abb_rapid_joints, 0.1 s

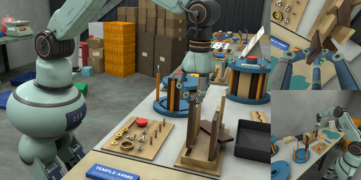R joints 13 34 71 2 67 -14, 570 -127 213, -1 0 -100, 100 1 -1, 5, tips 0 -15 145, 4 6 143, -5 6 143. Torso joints 271. Base. Camera 698 -905 516, -36 87 -33, 92 38 0
MoveAbsJ [12.6,34.3,71.0,1.9,67.1,-13.6], vmax, fine, tool0;
g_MoveTo 4.7;
Set_thumb [0.0,-15.5,145.0];
Set_index [4.4,6.1,143.3];
Set_middle [-5.4,6.0,142.9];
Set_torso [270.6];
Set_base [0.0,0.0,0.0];

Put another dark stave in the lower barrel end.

MoveAbsJ [12.6,31.9,64.9,1.8,75.8,-13.3], vmax, fine, tool0;
g_MoveTo 38.9;
Set_thumb [0.0,18.2,121.3];
Set_index [-28.5,-16.1,106.4];
Set_middle [26.7,-16.1,108.7];
